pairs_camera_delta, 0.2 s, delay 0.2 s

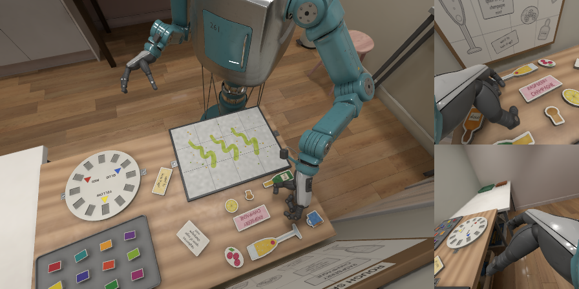R -294 -214 732, 7 99 12, -100 7 2, 96, tips 15 -12 123, 21 106 124, 4 106 125. L 202 190 625, -49 53 69, -33 -85 42, 36, tips 16 -12 112, 15 -82 113, 6 -44 74. Base. Camera 676, 2 -46 -89

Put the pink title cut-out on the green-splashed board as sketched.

R: position x=+0 y=+0 z=+0 | L: position x=-49 y=+19 z=-12 rotation rx=+0.1 ry=-0.8 rz=-1.5 grip=-1 thumb thumb_x=+0 thumb_y=-1 thumb_z=+0 index index_x=+0 index_y=+0 index_z=+0 middle middle_x=+0 middle_y=+0 middle_z=+0 | base forward=+0 left=+0 turn_left=+0.0
